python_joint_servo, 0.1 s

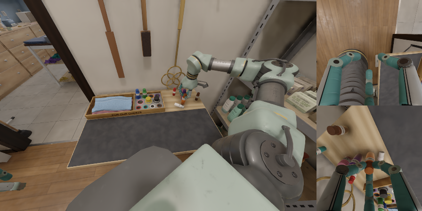R joints 108 81 -112 106 -124 96 84, 421 -505 92, 12 -7 -99, -3 100 -7, 16, tips 0 -16 146, 14 8 147, -14 8 146. L joints 126 64 -125 134 -116 89 41, 390 300 145, 18 1 -98, 98 1 18, 48, tips 0 32 147, 27 -16 147, -28 -16 147. Torso joints 269. Base. Head -36 46. Camera 90 -48 546, 56 -40 -72, -58 -81 0
right.servo_j([1.883, 1.419, -1.950, 1.844, -2.168, 1.681, 1.461])
right.gripper.move(0.016)
right.move_thumb(0.000, -0.016, 0.146)
right.move_index(0.014, 0.008, 0.147)
right.move_middle(-0.014, 0.008, 0.146)
left.servo_j([2.202, 1.112, -2.176, 2.335, -2.024, 1.548, 0.719])
left.gripper.move(0.048)
left.move_thumb(0.000, 0.032, 0.147)
left.move_index(0.027, -0.016, 0.147)
left.move_middle(-0.028, -0.016, 0.147)
torso.move(0.269)
base.move(0.000, 0.000, 0.000)
head.move(-0.621, 0.800)

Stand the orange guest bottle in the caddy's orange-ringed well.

right.servo_j([1.919, 1.419, -1.933, 1.843, -2.177, 1.744, 1.426])
right.gripper.move(0.001)
right.move_thumb(0.000, -0.007, 0.143)
right.move_index(0.002, 0.001, 0.141)
right.move_middle(-0.003, 0.002, 0.141)
left.move_middle(-0.027, -0.016, 0.147)
base.move(0.000, 0.000, 0.001)
